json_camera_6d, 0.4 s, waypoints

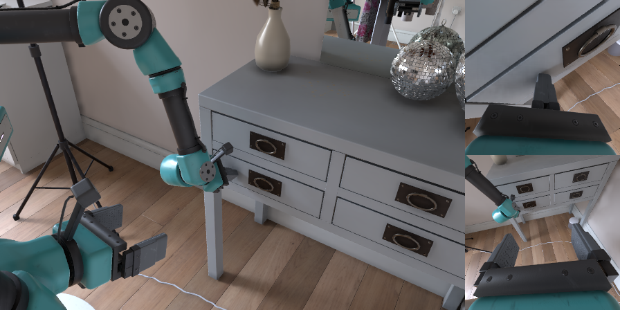R -145 114 578, 63 -17 76, 76 32 -56, 94. L -5 60 1141, 70 11 71, 31 84 -44, 0. Camera 1290, 0 -81 -58
{"right": {"position": [-0.145, 0.114, 0.578], "rotation": [0.150, -0.931, -0.332, 0.761, 0.323, -0.562], "gripper": 0.094}, "left": {"position": [-0.005, 0.060, 1.141], "rotation": [0.644, -0.525, -0.556, 0.310, 0.844, -0.438], "gripper": 0.000}}

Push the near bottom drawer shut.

{"right": {"position": [-0.145, 0.114, 0.578], "rotation": [0.150, -0.931, -0.332, 0.761, 0.323, -0.562], "gripper": 0.094}, "left": {"position": [-0.044, 0.073, 1.103], "rotation": [0.643, -0.526, -0.557, 0.311, 0.844, -0.438], "gripper": 0.041}}
